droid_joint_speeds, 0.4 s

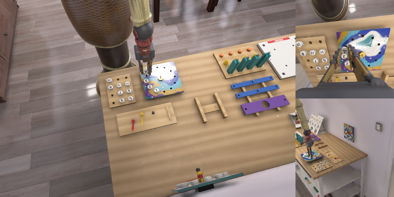R joints 38 28 46 95 -2 10 24, 390 -279 79, 0 -1 -100, 86 50 0, 24. Torso joints 414. Base. Camera 617 -806 884, -18 41 -89, 94 34 -3

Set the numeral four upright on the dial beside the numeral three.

[-0.02, 0.06, 0.02, -0.05, 0.00, -0.03, 0.03, 0.88, 0.000, 0.000, 0.000, 0.000]
